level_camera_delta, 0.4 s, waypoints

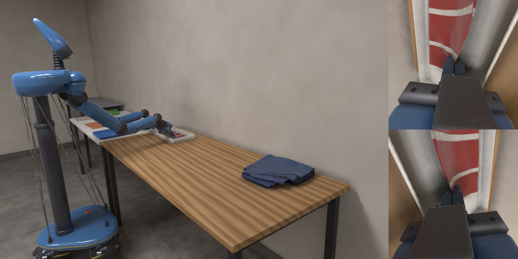R -214 594 2208, 45 78 44, 63 -63 45, 6. L -320 591 2368, 58 78 25, -66 63 -41, 6. Base. Camera 628, -1 24 97, 100 5 0

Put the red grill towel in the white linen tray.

R495503497499500501501 L494505497499500502501
